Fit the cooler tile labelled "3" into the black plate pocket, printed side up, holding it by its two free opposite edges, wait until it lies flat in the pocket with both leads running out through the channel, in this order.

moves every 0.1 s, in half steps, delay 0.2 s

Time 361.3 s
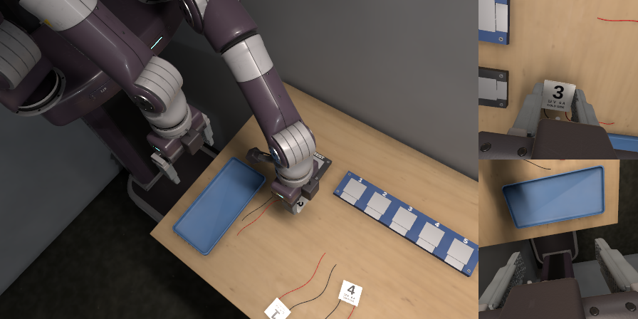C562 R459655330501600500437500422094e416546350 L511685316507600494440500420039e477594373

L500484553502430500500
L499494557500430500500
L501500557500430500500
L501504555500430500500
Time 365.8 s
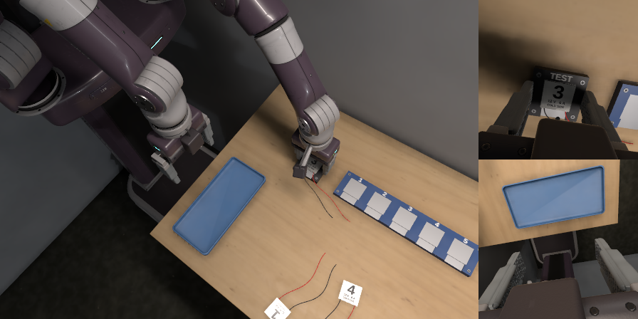C562 R459655330501600500437500422094e416546350 L524699345506600507578500437070e488595381

hold
L498504500
L495510497
L488512489
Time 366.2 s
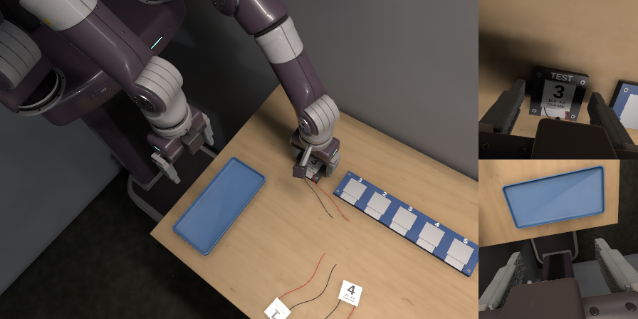C562 R459655330501600500437500422094e416546350 L524699345505600507578500437085e488596381

L483508482
L480504476
L477500473
L475498473
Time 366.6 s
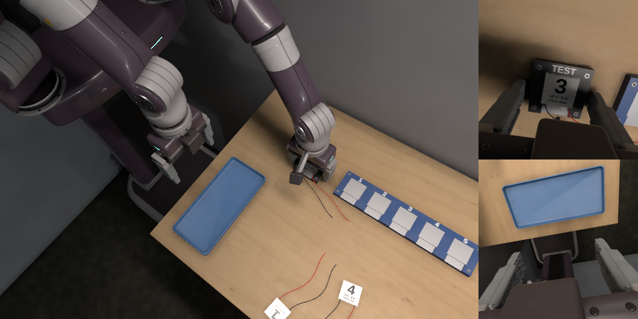C562 R459655330501600500437500422094e416546350 L522701342505600507578500437085e487598380

L477498473
L478498477
L481498482
L484498491
